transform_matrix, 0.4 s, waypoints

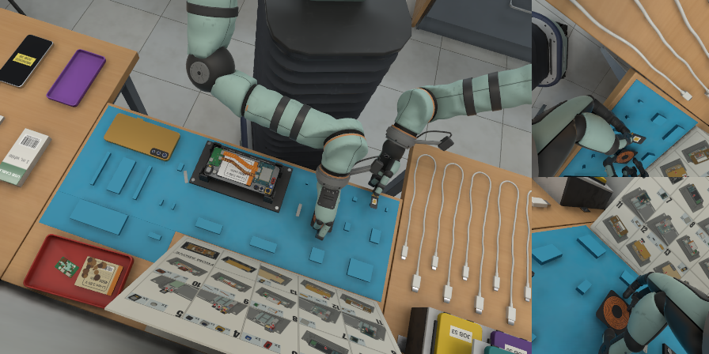R 477 -51 5, 4 7 -100, 92 -39 1, 34, tips 12 8 93, 13 71 93, 5 37 62. L 431 66 40, 86 -51 -6, 9 4 99, 0, tips 14 -35 104, 15 -44 105, 5 -38 52. Base. Camera 647 -244 724, -36 10 -93, 7 99 8
right matrix: 0.387 0.921 0.045 0.477 0.918 -0.389 0.073 -0.051 0.085 0.013 -0.996 0.005; gripper: 0.034; thumb: 0.012 0.008 0.093; index: 0.013 0.071 0.093; middle: 0.005 0.037 0.062
left matrix: 0.504 0.092 0.859 0.431 0.859 0.045 -0.509 0.066 -0.085 0.995 -0.056 0.040; gripper: 0.000; thumb: 0.014 -0.035 0.104; index: 0.015 -0.044 0.105; middle: 0.005 -0.038 0.052
base: 0.000 0.000 0.000

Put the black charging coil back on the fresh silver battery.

right matrix: 0.388 0.921 0.030 0.478 0.918 -0.389 0.078 -0.050 0.084 -0.003 -0.996 0.003; gripper: 0.033; thumb: 0.013 0.009 0.092
left matrix: 0.504 0.097 0.858 0.431 0.859 0.047 -0.510 0.066 -0.090 0.994 -0.060 0.040; thumb: 0.016 -0.043 0.101; index: 0.016 -0.034 0.101
